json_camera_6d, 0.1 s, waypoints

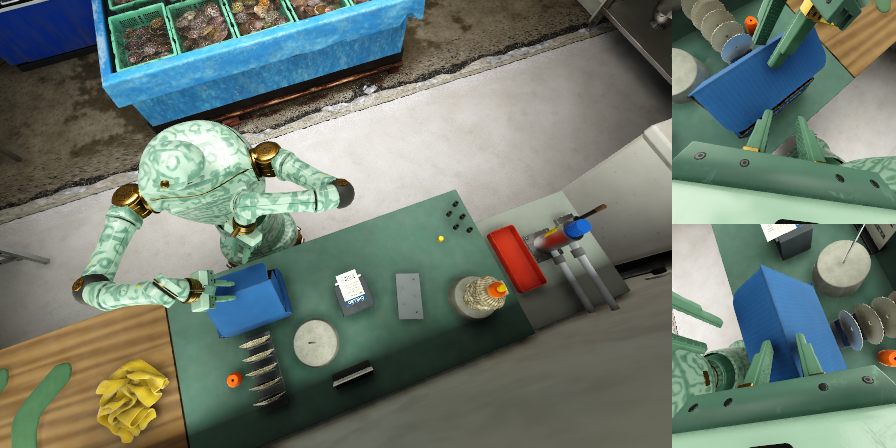R -331 210 986, 54 18 82, 20 92 -34, 33. L -311 104 1021, -28 76 58, -85 -47 22, 32. Base. Camera 1225, -3 -35 -94
{"right": {"position": [-0.331, 0.210, 0.986], "rotation": [0.815, -0.349, -0.463, 0.202, 0.919, -0.338], "gripper": 0.033}, "left": {"position": [-0.311, 0.104, 1.021], "rotation": [-0.443, 0.439, -0.782, -0.853, -0.474, 0.217], "gripper": 0.032}, "base": [0.000, 0.000, 0.000]}

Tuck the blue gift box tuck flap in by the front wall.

{"right": {"position": [-0.332, 0.208, 0.996], "rotation": [0.817, -0.346, -0.461, 0.199, 0.920, -0.337], "gripper": 0.032}, "left": {"position": [-0.333, 0.120, 1.029], "rotation": [-0.550, 0.383, -0.742, -0.759, -0.599, 0.254], "gripper": 0.032}, "base": [0.000, 0.000, 0.000]}
